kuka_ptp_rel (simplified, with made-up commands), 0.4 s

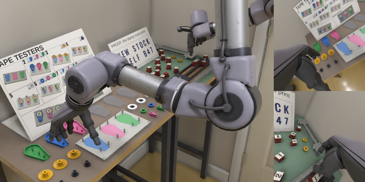R joints -30 24 95 -20 -61 96, 249 -509 88, 3 -2 -100, 29 -96 3, 13, tips 15 26 124, 22 66 125, 5 44 73, -11 40 65, -27 38 59. L joints -20 22 118 23 -70 -2, 338 334 167, -19 1 -98, -96 21 19, 96, tips 15 12 123, 26 -105 124, 5 -106 125, -16 -106 122, -40 -102 103. Torso joints 683. Base. Camera -74 888 708, 35 -79 -51, -92 -39 -2

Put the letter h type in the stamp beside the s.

R: PTP_REL {A1 28.35, A2 -5.70, A3 -22.83, A4 2.84, A5 -25.06, A6 20.26}
R: GRIP(13.8)
L: PTP_REL {A1 -0.10, A2 0.09, A3 0.04, A4 0.03, A5 0.05, A6 0.05}
